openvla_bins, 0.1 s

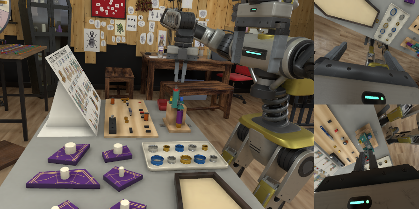R 85 -98 961, -8 95 30, 99 10 -5, 14. L 212 -94 562, -7 95 30, -35 -31 89, 110. Base. Camera 383, 7 -95 -30

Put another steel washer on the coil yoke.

127 140 132 128 116 124 0 128 128 128 128 128 128 255 128 128 128
